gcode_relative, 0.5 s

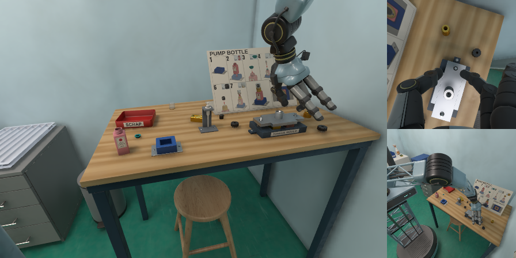R 610 596 95, 39 13 -91, 32 -95 0, 39, tips 0 -32 176, 30 122 160, 0 30 178, -30 124 157. Base. Camera 183 -10 338, 9 89 -45, 99 -12 -4

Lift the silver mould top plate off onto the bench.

G91 G1 X-44.5 Y-12.3 Z13.1 A3.9 B-17.5 C4.8 S39.3
